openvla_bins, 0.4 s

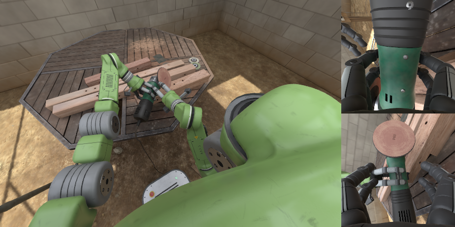R -35 -101 593, -40 -46 79, 54 58 61, 88, tips 18 -53 147, 18 51 146, -18 52 147, -18 -52 147. L -111 -92 672, 64 55 54, -71 14 69, 52, tips 18 37 147, 18 -31 147, -18 -31 146, -18 36 146. Camera 737, 0 -54 -84

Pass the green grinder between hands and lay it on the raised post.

91 182 125 141 117 129 178 128 128 128 128 128 128 128 128 128 128 128 128 127 128 128 128 128 128 75 128 128 128 128 128 128 128 128 128 128 128 128
